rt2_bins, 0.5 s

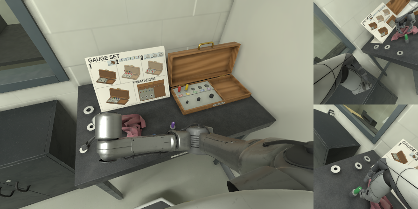R 493 99 98, 4 1 -100, 94 34 4, 12, tips 15 31 134, 16 71 136, 7 47 80, -11 44 71. L 450 471 190, 3 -2 -100, -91 42 -4, 0, tips 17 -39 135, 17 -61 136, 7 -47 80, -11 -44 71. Base. Head -18 50. Camera 127 -20 670, 61 -20 -77, -31 -95 0

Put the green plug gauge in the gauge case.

0 128 128 101 129 128 128 226 128 128 128 128 128 128 128 128 128 128 128 128 128 128 128 128 128 128 255 128 128 128 128 128 128 128 128 128 128 128 128 128 128 128 128 128
